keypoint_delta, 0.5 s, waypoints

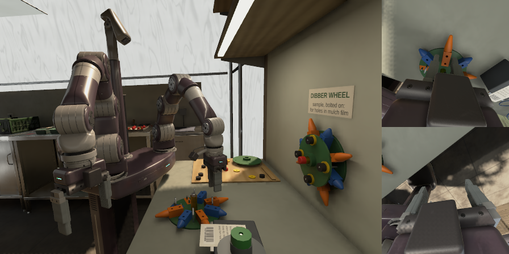R -255 257 407, 0 100 -1, -43 0 -91, 94. L 76 324 662, 0 100 0, 33 0 -94, 32. Base. Camera 403, -1 15 99, 100 4 0

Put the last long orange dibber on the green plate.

R500500501500499499500499499 L538483678494500494503499507 B500500500
